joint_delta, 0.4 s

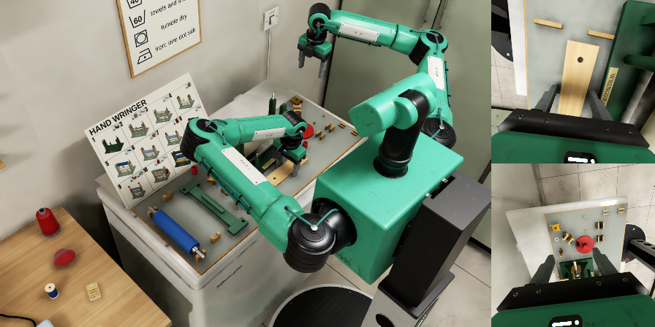R joints 102 56 -89 95 -83 99 -58, 605 -360 241, 1 0 -100, -99 -12 -1, 76. L joints 96 2 -111 100 -89 68 11, 453 -105 25, 1 0 -100, 100 6 1, 64. Torso joints 627. Camera -268 775 1267, 49 -46 -74, -67 -74 2

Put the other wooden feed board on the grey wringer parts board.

L503501503501503503499501
